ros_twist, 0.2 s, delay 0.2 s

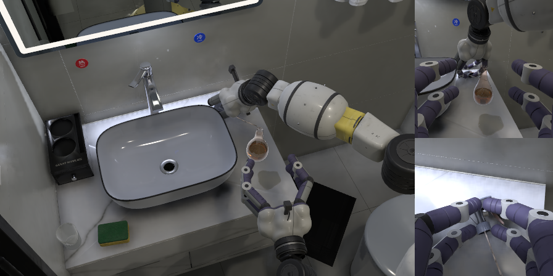R 1135 -76 742, 56 12 -82, 15 -99 -5, 1, tips 29 -16 230, 29 11 229, -29 27 234, -29 -27 234. L 747 -70 882, 97 -23 0, -23 -97 0, 100, tips 29 63 235, 29 -63 234, -29 -63 235, -29 63 235. Camera 144 326 2032, 55 -18 -81, -34 -94 -3

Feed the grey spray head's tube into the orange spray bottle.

right_twist: {linear: {x: 0.000, y: 0.000, z: 0.000}, angular: {x: 0.00, y: 0.00, z: 0.00}}
right_gripper: {position: 0.000}
right_thumb: {thumb_x: 0.000, thumb_y: 0.000, thumb_z: 0.000}
right_index: {index_x: 0.000, index_y: 0.000, index_z: 0.000}
right_middle: {middle_x: 0.000, middle_y: 0.000, middle_z: 0.000}
right_ring: {ring_x: 0.000, ring_y: 0.000, ring_z: 0.000}
left_twist: {linear: {x: 0.000, y: 0.000, z: 0.000}, angular: {x: 0.00, y: 0.00, z: 0.00}}
left_gripper: {position: 0.100}
left_thumb: {thumb_x: 0.000, thumb_y: 0.000, thumb_z: 0.000}
left_index: {index_x: 0.000, index_y: 0.000, index_z: 0.000}
left_middle: {middle_x: 0.000, middle_y: 0.000, middle_z: 0.000}
left_ring: {ring_x: 0.000, ring_y: 0.000, ring_z: 0.000}
